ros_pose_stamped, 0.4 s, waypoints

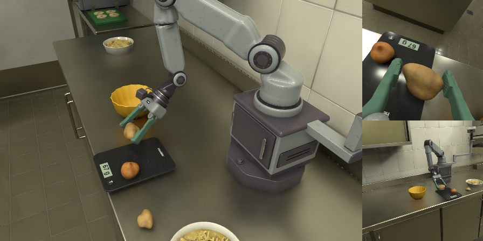R 348 -225 90, 77 7 -64, 9 -100 1, 72. Camera 519 482 643, -35 -73 -58, -90 44 0
pose: {position: {x: 0.3479, y: -0.2246, z: 0.0901}, orientation: {x: -0.904, y: -0.045, z: -0.425, w: 0.016}}
gripper: {position: 0.0716}

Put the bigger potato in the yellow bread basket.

pose: {position: {x: 0.3224, y: -0.3462, z: 0.1380}, orientation: {x: -0.887, y: 0.162, z: -0.425, w: -0.081}}
gripper: {position: 0.0620}
